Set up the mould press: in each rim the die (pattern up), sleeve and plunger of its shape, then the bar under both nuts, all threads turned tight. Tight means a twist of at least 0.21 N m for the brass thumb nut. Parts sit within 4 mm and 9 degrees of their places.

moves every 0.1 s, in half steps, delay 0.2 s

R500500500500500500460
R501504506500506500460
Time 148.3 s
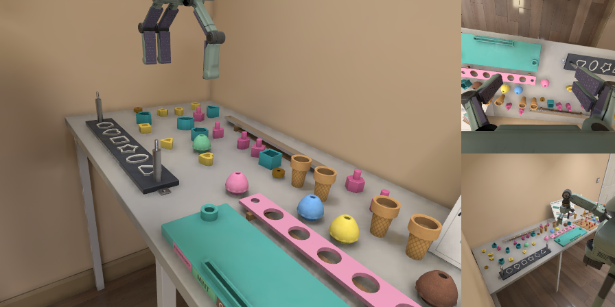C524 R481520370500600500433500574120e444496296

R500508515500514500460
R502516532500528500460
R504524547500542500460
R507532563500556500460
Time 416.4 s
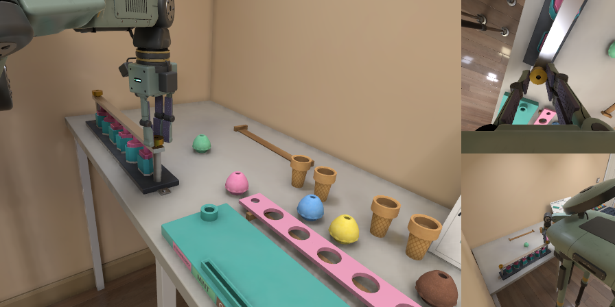C524 R462561410500600500560500580029e441501322

R502498499500610500500e500500500
R502498499500608500500e500502500
R502498499500610500500e496494500
R502498499500612500500e497498499
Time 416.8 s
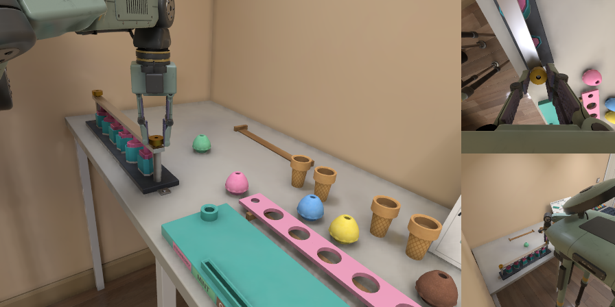C524 R462561410500600500599500514029e441501322

R502498499500608500500e502502499
R501498497500608500500e498498501
R501498497500608500500e501504502
R501498497500610500500e500504500
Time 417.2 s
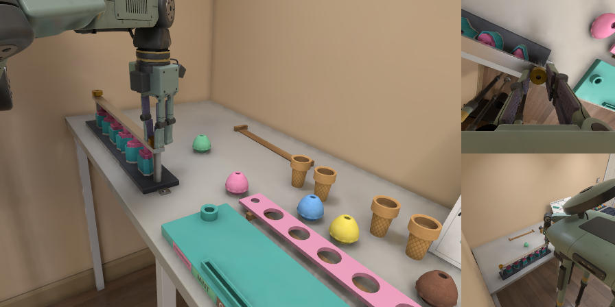C524 R462561410500600500579500439029e441501322

R501498497500610500500e502506499
R501498497500610500500e496492500
R501498497500610500500e497494502
R499498498500610500500e500502500
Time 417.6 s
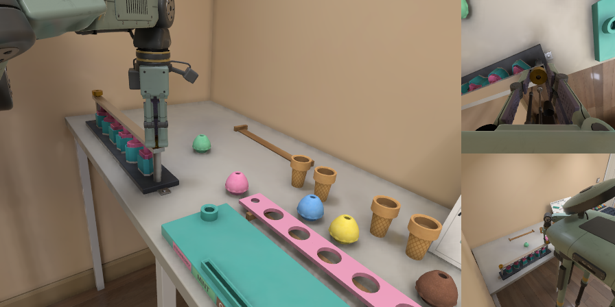C524 R462561410500600500513500401029e441502322

R499498498500610500500e500500500
R499498498500610500500e502506499
R499498498500600500500e497496499
R499498498500586500500
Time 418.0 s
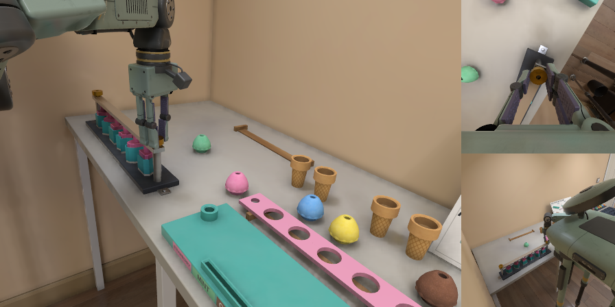C524 R462561410500600500438500421029e441501322

R499498498500566500500
R499498498500544500500
R499498498500526500500
R499498498500514500512
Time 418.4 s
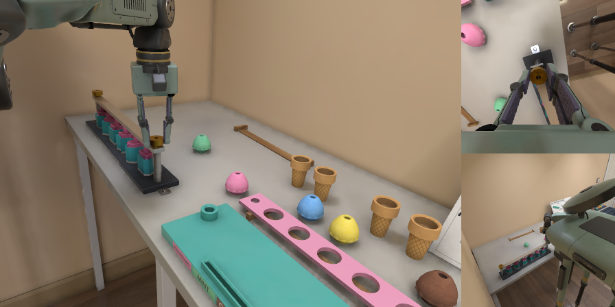C524 R462561410500600500404500473029e439498322

hold
hold
R499498498500500500500
hold
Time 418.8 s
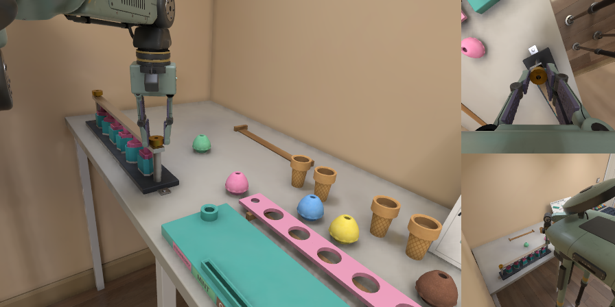C524 R462561410500600500401500486029e438495322

hold
hold
hold
hold
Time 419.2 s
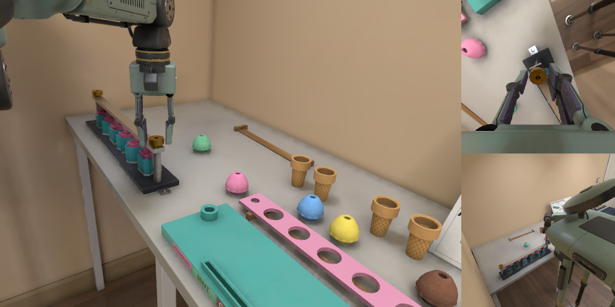C524 R462561409500600500401500486042e438495322

R500500500500484500500
R500502500500466500500e513524499
R501502502500444500500
R498500501500426500500
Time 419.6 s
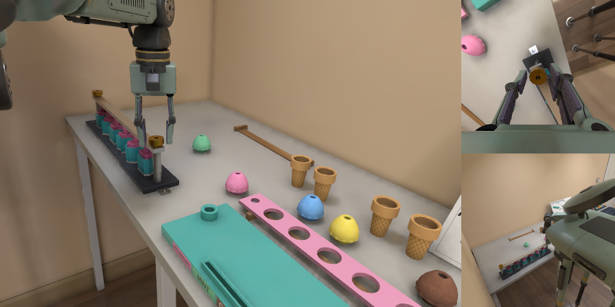C524 R462561409500600500402500478041e438496322

R500500500500410500500
R500500500500398500500e525554498
R500500500500392500500
R500500500500390500500
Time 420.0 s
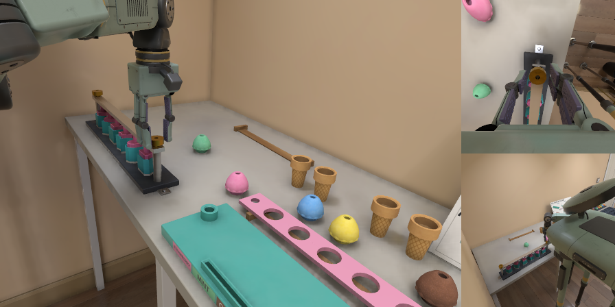C524 R462561409500600500429500429041e442504321

R500500500499390498500e514530503
R500500500499392498500e508512505
R500500500500390500500e501502502
R500500500500390500500e501502502
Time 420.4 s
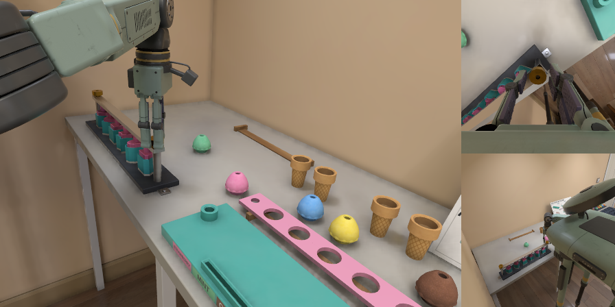C524 R462561410500600500501500400041e446514321

R500500500500392500500e499496503
R500500500500390500500e501500502
R500500500500390500500e499500498
R500500500500390500500e501500502
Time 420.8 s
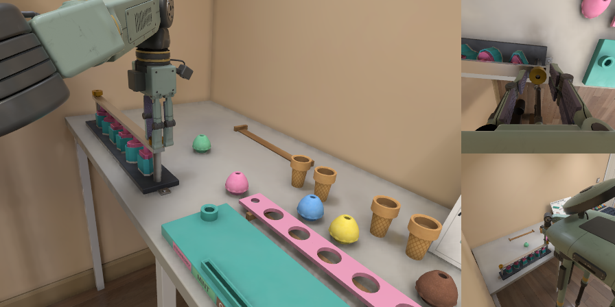C524 R462561410500600500572500430041e447514322

R500500500500390500500e497488502
R500500500500392500500e501500502
R500500500500390500500e499494503
R500500500500392500500e503506501
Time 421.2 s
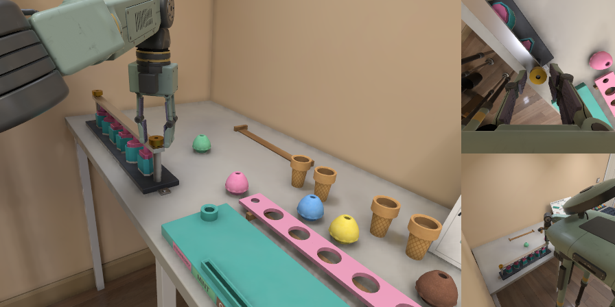C524 R462561410500600500600500503041e447514322

R499500498500390500500e498496501
R500500500500388500500e503506501
R500500500500390500500e499494503
R500500500500390500500e503506501
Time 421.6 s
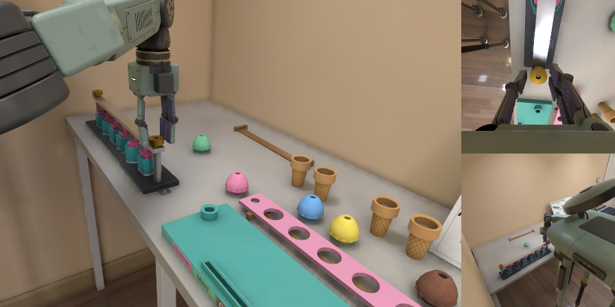C524 R462561410500600500569500573041e447514322

R502500499500390500500e497494499
R500500500500394500500e503506501
R500500500500402500500e498494501
R500500500500414500500e498494501
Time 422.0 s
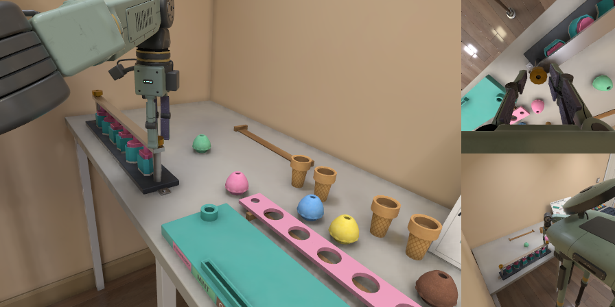C524 R462561410500600500496500600041e447514322

R500500500500436500500
R500500500500456500500
R500500500500474500500
R500500500500488500460
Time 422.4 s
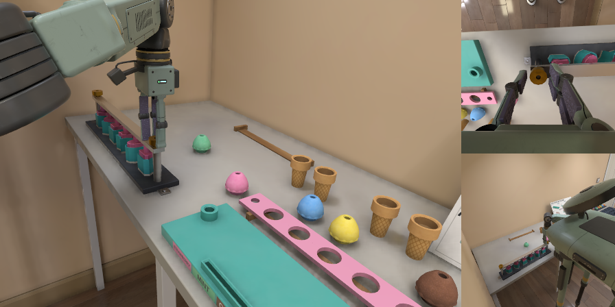C524 R462561410500600500444500583041e447514322

R500500500500494500500
hold
hold
hold
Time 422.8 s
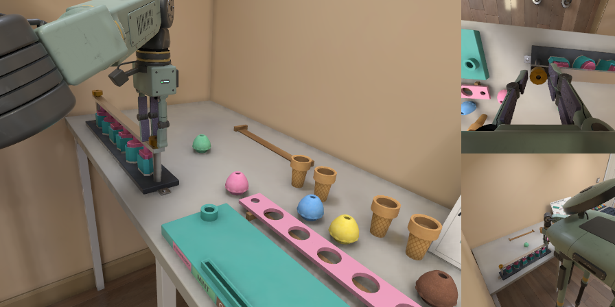C524 R462561410500600500436500577035e448516322

hold
hold
hold
R500500500500516500500
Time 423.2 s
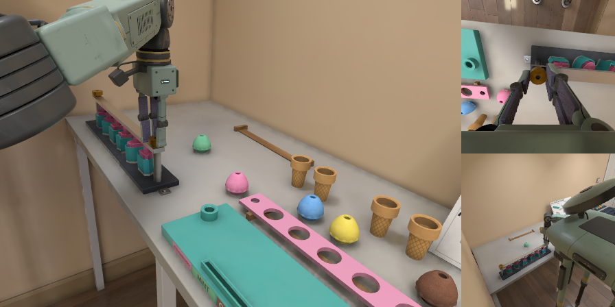C524 R462561410500600500436500577029e448516322

R500500500499534498500
R500500500499556498500
R502500499500572500500
R502500499500590500500e477450498
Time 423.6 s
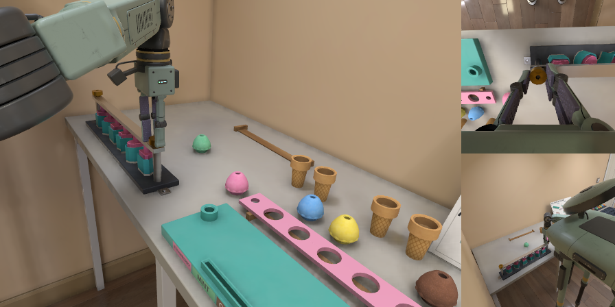C524 R462561410500600500449500586029e447515322

R502500499499600498500
R500500500500606500500
R502500499500608500500e485468502
R502500499500608500500e490482499
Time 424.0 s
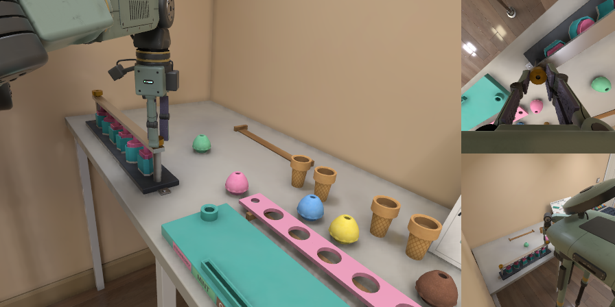C524 R462561410500600500513500599029e443506321

R501500497500608500500e496494500
R501500497500608500500e497496502
R501500497500608500500e503508501
R501500497500608500500e501504502
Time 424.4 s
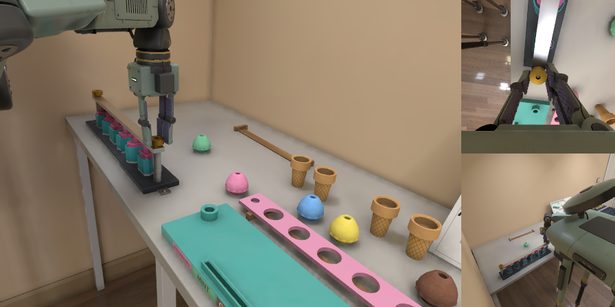C524 R462561410500600500578500562029e441501322

R499500498500608500500e503506501
R499500498500608500500e498494504
R499498498500608500500e498496501
R499498498500606500500e502506499
